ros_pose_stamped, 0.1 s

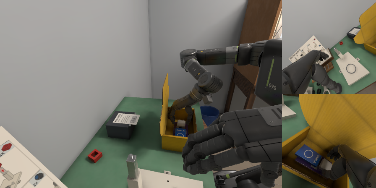R 416 -66 48, 0 0 -100, 98 -18 0, 47, tips 15 16 125, 21 77 126, 4 78 126, -13 78 122, -28 80 110. L 415 319 256, 17 -4 -98, -95 24 -17, 96, tips 15 12 123, 21 -106 124, 4 -106 125, -13 -107 122, -28 -104 102. Base. Camera 526 481 471, 11 -89 -44, -99 -9 -7
right_pose: {position: {x: 0.4164, y: -0.0661, z: 0.0484}, orientation: {x: 0.768, y: 0.640, z: 0.001, w: 0.001}}
right_gripper: {position: 0.0470}
right_thumb: {thumb_x: 0.0151, thumb_y: 0.0155, thumb_z: 0.1247}
right_index: {index_x: 0.0206, index_y: 0.0775, index_z: 0.1257}
right_middle: {middle_x: 0.0042, middle_y: 0.0776, middle_z: 0.1260}
right_ring: {ring_x: -0.0129, ring_y: 0.0782, ring_z: 0.1217}
right_little: {little_x: -0.0277, little_y: 0.0796, little_z: 0.1097}
left_pose: {position: {x: 0.4154, y: 0.3185, z: 0.2556}, orientation: {x: -0.612, y: 0.786, z: -0.070, w: 0.053}}
left_gripper: {position: 0.0960}
left_thumb: {thumb_x: 0.0151, thumb_y: 0.0120, thumb_z: 0.1231}
left_index: {index_x: 0.0211, index_y: -0.1057, index_z: 0.1242}
left_middle: {middle_x: 0.0040, middle_y: -0.1062, middle_z: 0.1253}
left_ring: {ring_x: -0.0125, ring_y: -0.1069, ring_z: 0.1215}
left_little: {little_x: -0.0281, little_y: -0.1044, little_z: 0.1022}
base: {forward: 0.0000, left: 0.0000, turn_left: 0.000}

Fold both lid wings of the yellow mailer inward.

right_pose: {position: {x: 0.4135, y: -0.0680, z: 0.0895}, orientation: {x: 0.768, y: 0.640, z: 0.001, w: 0.001}}
right_gripper: {position: 0.0558}
right_thumb: {thumb_x: 0.0151, thumb_y: 0.0085, thumb_z: 0.1247}
right_index: {index_x: 0.0206, index_y: 0.0845, index_z: 0.1257}
right_middle: {middle_x: 0.0042, middle_y: 0.0846, middle_z: 0.1260}
right_ring: {ring_x: -0.0129, ring_y: 0.0852, ring_z: 0.1217}
right_little: {little_x: -0.0277, little_y: 0.0876, little_z: 0.1097}
left_pose: {position: {x: 0.4154, y: 0.3184, z: 0.2557}, orientation: {x: -0.612, y: 0.786, z: -0.070, w: 0.054}}
base: {forward: -0.0001, left: -0.0001, turn_left: 0.000}
